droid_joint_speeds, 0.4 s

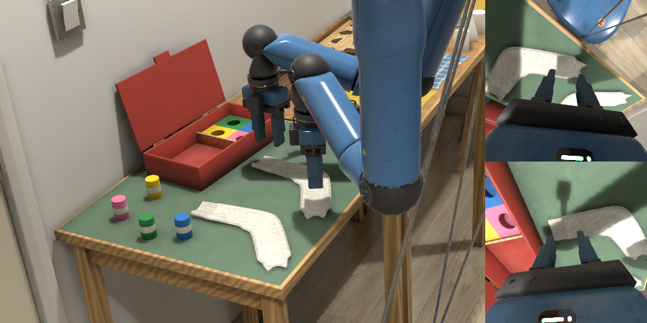R joints -15 13 98 0 -110 -66, 491 -105 75, 0 0 -100, -99 15 0, 42. L joints -40 -7 121 0 -113 65, 316 22 74, 2 -1 -100, -43 90 -2, 42. Torso joints 683. Base. Camera -354 1289 853, 49 -74 -45, -86 -50 -11

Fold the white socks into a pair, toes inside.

[0.00, -0.02, -0.07, 0.00, 0.09, 0.00, 0.55, 0.01, -0.01, -0.08, 0.02, 0.08, 0.02, 0.55, 0.000, 0.000, 0.000, 0.000]
